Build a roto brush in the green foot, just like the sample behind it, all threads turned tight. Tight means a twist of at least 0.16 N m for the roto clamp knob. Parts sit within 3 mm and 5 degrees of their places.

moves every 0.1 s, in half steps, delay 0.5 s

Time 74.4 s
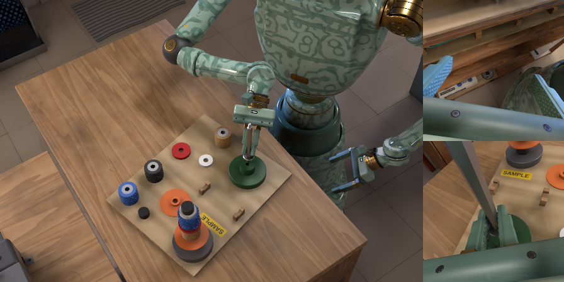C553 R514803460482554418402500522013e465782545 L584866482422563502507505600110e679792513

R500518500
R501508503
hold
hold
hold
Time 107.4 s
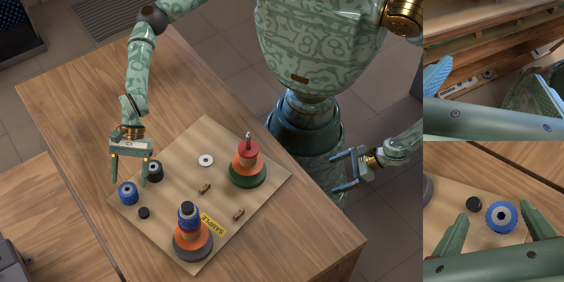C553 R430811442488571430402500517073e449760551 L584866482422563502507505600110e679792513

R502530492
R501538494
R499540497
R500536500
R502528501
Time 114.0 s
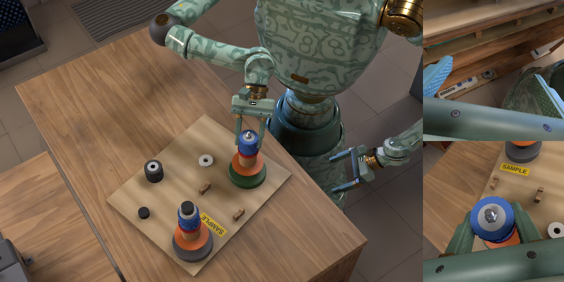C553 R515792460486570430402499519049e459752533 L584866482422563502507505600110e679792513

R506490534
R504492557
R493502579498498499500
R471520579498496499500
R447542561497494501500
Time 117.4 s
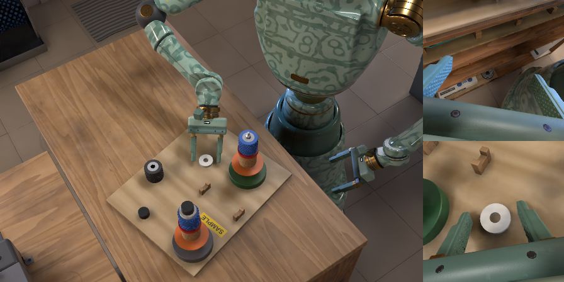C553 R485827472493567426400500509064e445766566 L584866482422563502507505600110e679792513

R502500501500500500460
R500500500500500500490
R500500500500500500490
R500500500500500500490
hold
hold
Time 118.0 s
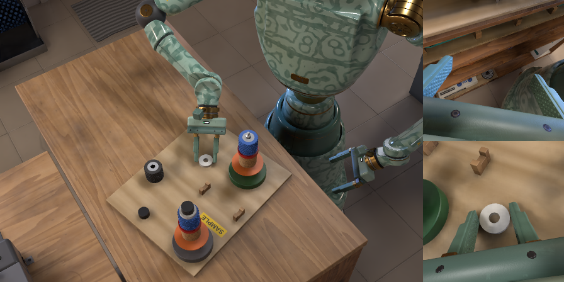C553 R484827472494566425400500509041e445766566 L584866482422563502507505600110e679792513

R500490500
R502472501
R506450501500498500500
R514430498500496500500
R523418498500492500500
R530414497500490500500
R535412497500490500500
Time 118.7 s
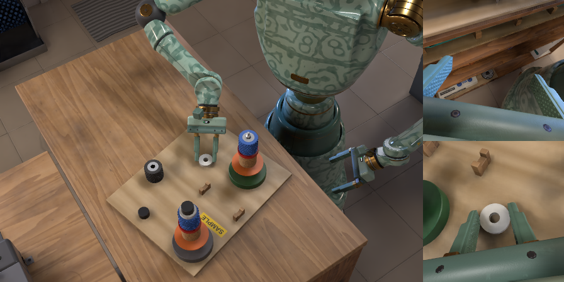C553 R484825472494566425400500509041e445765566 L584866482422563502507505600110e679792513

R539412497502488501500
R542414496502488501500
R544414496500488500500
R544420496500488500500
R544426496500490500500
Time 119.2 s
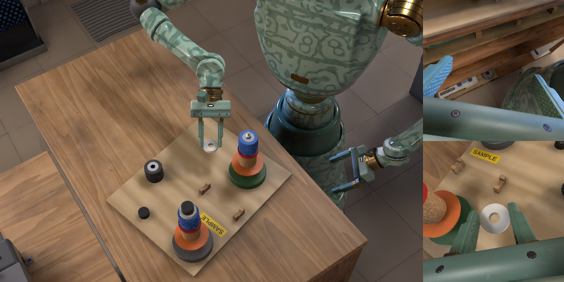C553 R491803472499566425400500501041e442754564 L584866482422563502507505600110e679792513

R539442497500492500500
R529456496500494500500
R519472498
R506490501500498500500
hold
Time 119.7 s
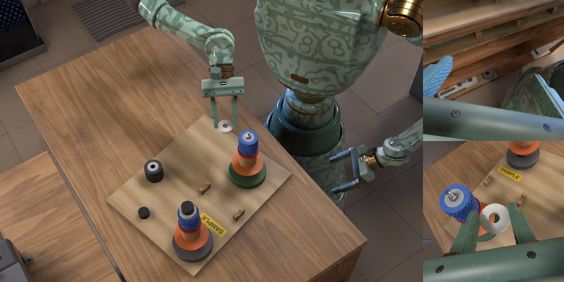C553 R503781471507567426400499491041e443741557 L584866482422563502507505600110e679792513

R500500500
hold
R508500493
R518500480
R529500467
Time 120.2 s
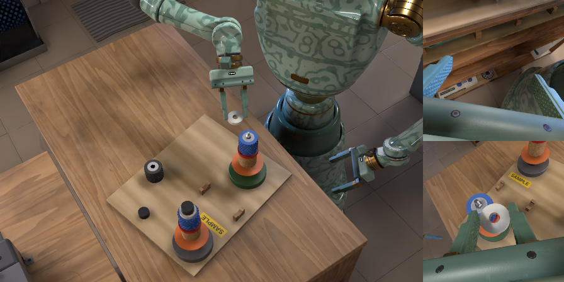C553 R507775471509567426401499487041e444737555 L584866482422563502507505600110e679792513

R535502459498500499500
R532504464e525498457
R521508479
R508512493
R503516499
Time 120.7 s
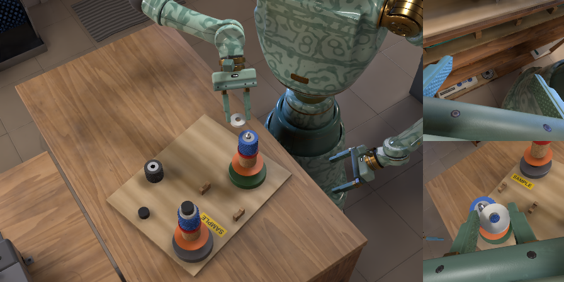C553 R510775467509567426401499487041e447737549 L584866482422563502507505600110e679792513

R500518500
R500520500
R499520502
R499518502
R499512502
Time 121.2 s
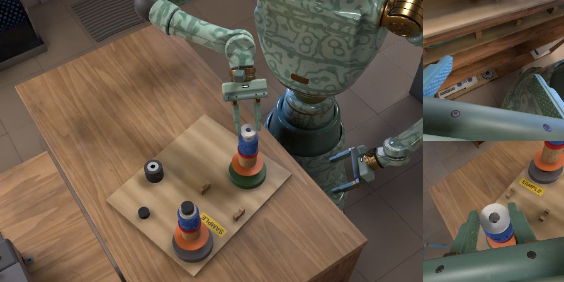C553 R515778461509566426401500487041e451738543 L584866482422563502507505600110e679792513

R502506501
hold
hold
hold
R500500500500500500500
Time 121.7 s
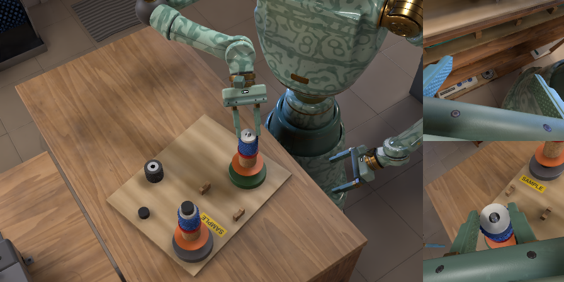C553 R515783461509566426401500487041e451742543 L584866482422563502507505600110e679792513

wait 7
R500500500500500500515
hold
hold
hold
R499496506
R496490522501500498500
R485484537501502498500
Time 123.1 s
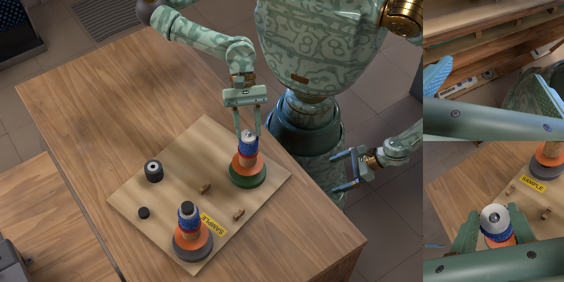C553 R515783461509566425401499487056e451742543 L584866482422563502507505600110e679792513

R458486537500508500500
R427494527500516500500
R405506508500520500500
R399516489500524500500
R402528473500526500500
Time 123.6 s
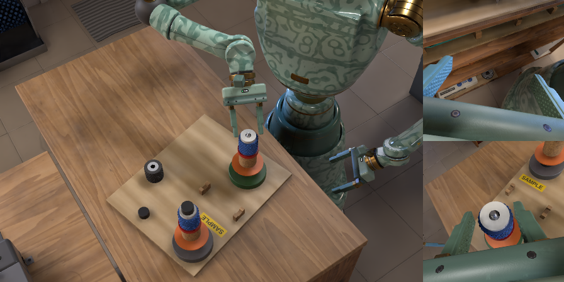C553 R515782464509566426401500487056e449741546 L584866482422563502507505600110e679792513

R410536461500524500500
R416542453499524502500
R423546448499524502500
R425548444499524502500
R427548443497524501500
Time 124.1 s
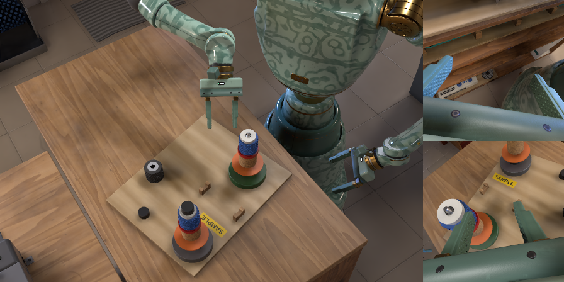C553 R492783466497566425400500505056e443742558 L584866482422563502507505600110e679792513

R427548443497526501500
R427548443497526501500
R426548442497524501500
R428546446499524502500
R434542448500522500500
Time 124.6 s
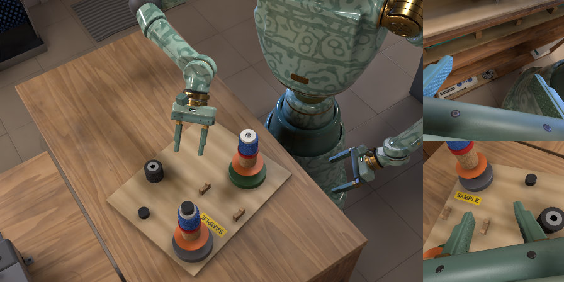C553 R470795453480566428404500527056e446749553 L584866482422563502507505600110e679792513

R440538454498520499500
R455530465497516501500
R470520475499510502500
R486506487499506502500
hold
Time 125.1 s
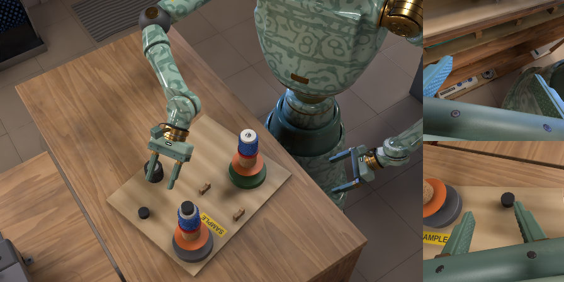C553 R450809437463565434412500548056e455756540 L584866482422563502507505600110e679792513

hold
hold
hold
R503500499
hold
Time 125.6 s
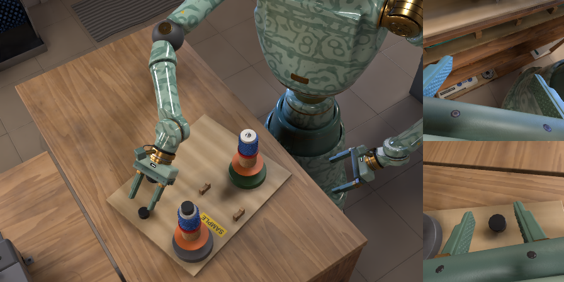C553 R441815430456565438418500557056e461759534 L584866482422563502507505600110e679792513

R502500501
hold
R500500500
hold
R500508500
R498524499
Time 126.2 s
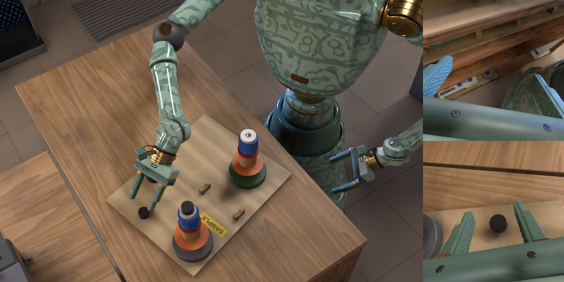C553 R441815430456565438418500557056e461759534 L584866482422563502507505600110e679792513

R497538496
R498546495
R499544497
R500536500
R500520500
R500508500
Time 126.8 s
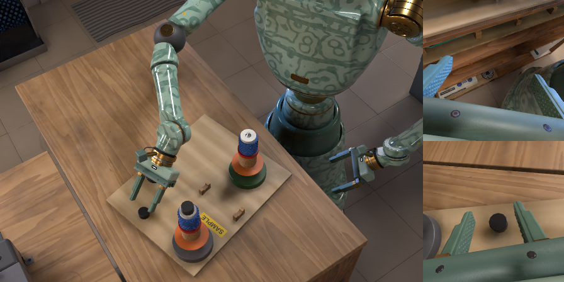C553 R441819430456565438418500557056e463762532 L584866482422563502507505600110e679792513

hold
hold
hold
hold
hold
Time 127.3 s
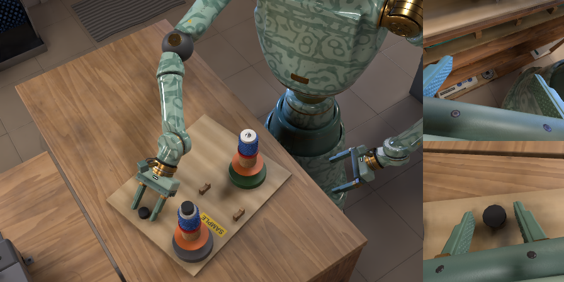C553 R441828429456565438418500557056e467766530 L584866482422563502507505600110e679792513

R499498502
hold
R499498502
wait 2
R500498500500498500460
R500498500500498500460
R500500500500500500460
R502500501500500500490
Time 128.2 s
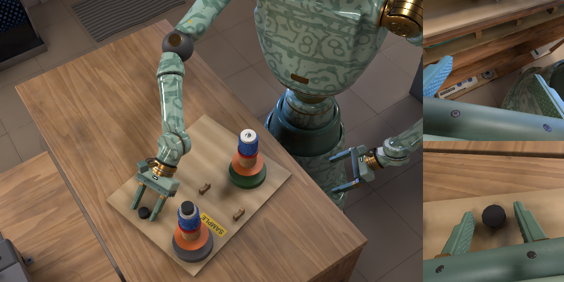C553 R440828429456565438418500557056e467766531 L584866482422563502507505600110e679792513

R502500501500500500490
R500500500500500500490
hold
hold
R500496500
R502478501
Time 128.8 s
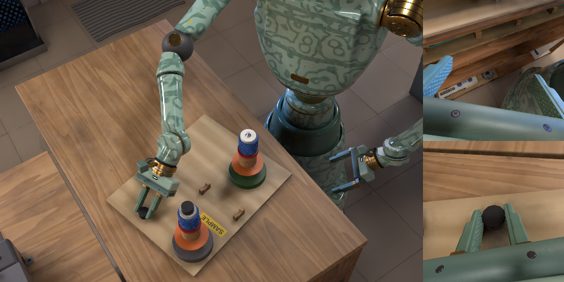C553 R441828429457565437418500557030e467766531 L584866482422563502507505600110e679792513

R507456503500498500500
R526442510500494500500e465464523
R549436519500488500500
R564436524501482498500
R575438525501478498500
R578436526500478500500
R578440526500478500500
R578440526500478500500
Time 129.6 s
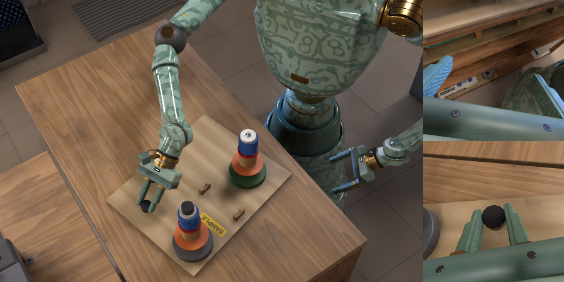C553 R446816431459564435415500553030e460759535 L584866482422563502507505600110e679792513

R582442528501478498500
R584444529501478498500
R586446530500478500500
R589452531500478500500
R592454530501478498500
